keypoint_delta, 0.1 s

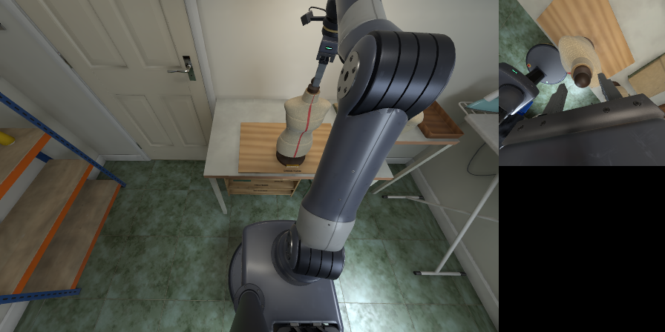R 226 324 548, 0 100 0, 35 0 94, 62. Base. Camera 782, 0 85 53, 100 0 0

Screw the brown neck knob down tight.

R519468477501499499501500499 B500500500
